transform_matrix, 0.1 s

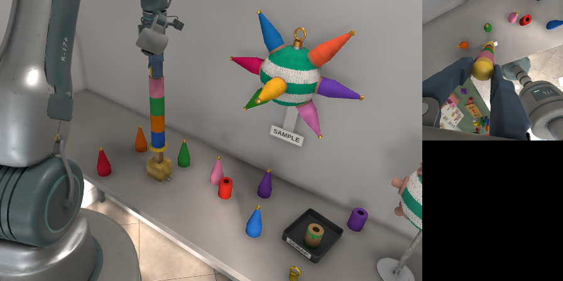R 561 225 411, 1 0 -100, -62 -78 0, 38. Base. Camera -108 -385 799, 70 43 -57, 56 -83 7
matrix: 0.783 -0.622 0.005 0.561 -0.622 -0.783 -0.003 0.225 0.006 -0.001 -1.000 0.411; gripper: 0.038
base: 0.000 0.000 0.000

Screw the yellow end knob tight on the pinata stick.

matrix: 0.399 -0.917 0.009 0.556 -0.917 -0.399 0.000 0.232 0.004 -0.008 -1.000 0.411; gripper: 0.028
